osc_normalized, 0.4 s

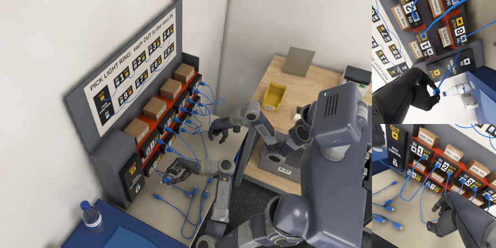R 437 -158 223, 1 19 -98, 100 6 2, 16, tips 15 25 124, 15 68 125, 6 44 74, -10 40 66, -21 39 60. L 514 156 281, 44 85 -28, -90 42 -12, 3, tips 15 -34 123, 16 -59 124, 7 -45 63, -10 -43 55, -22 -42 50. Base. Camera 194 637 1280, 30 -58 -76, -89 -46 1

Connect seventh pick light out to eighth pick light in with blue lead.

[-0.037, 0.295, -0.130, 0.237, -0.095, -0.359, 0.67, 0.000, 0.000, 0.000, 0.000, 0.000, 0.000, 0.000, 0.000, 0.000, 0.000, 0.000, 0.000, 0.000, 0.000, 0.000, -0.014, -0.108, 0.512, 0.219, -0.082, -0.270, 1.00, 0.000, 0.000, 0.000, 0.000, 0.000, 0.000, 0.000, 0.000, 0.000, 0.000, 0.000, 0.000, 0.000, 0.000, 0.000, 0.000, 0.000, 0.000]
